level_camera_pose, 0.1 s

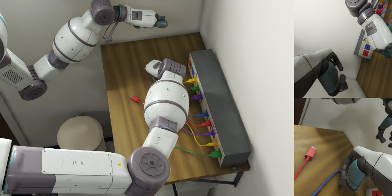R 43 1201 950, 19 97 16, -52 -5 86, 0, tips 24 47 134, 28 65 135, 9 55 81. L 34 1025 1110, 47 72 51, -88 36 30, 5, tips 24 -40 133, 27 -77 135, 9 -54 93. Base. Camera 1205, -1 81 59, 100 1 0
R511800487519597516448495586000t500500500i500500500m500500500 L509756527547572551412536530005t500500500i500500500m500500500 B500500500

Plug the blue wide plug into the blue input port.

R508801489518597516445496584001t500504498i500496498m500500499 L508756527t500501500
